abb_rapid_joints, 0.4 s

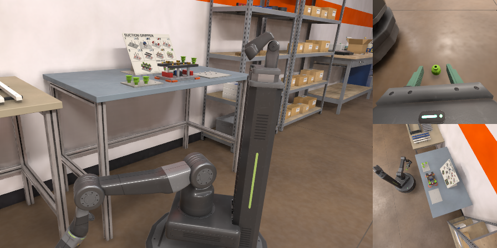R joints -31 98 47 42 75 29, 406 325 103, -71 33 -62, 41 91 0, 58. Torso joints 24. Base. Camera -16 1001 1153, 13 -94 -33, -99 -15 5
MoveAbsJ [-31.4,98.3,46.8,42.3,75.0,29.1], vmax, fine, tool0;
g_MoveTo 58.4;
Set_torso [23.7];
Set_base [0.0,0.0,0.0];

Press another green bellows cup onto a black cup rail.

MoveAbsJ [-33.0,103.9,42.5,43.7,73.4,28.8], vmax, fine, tool0;
Set_base [0.0,0.3,0.0];
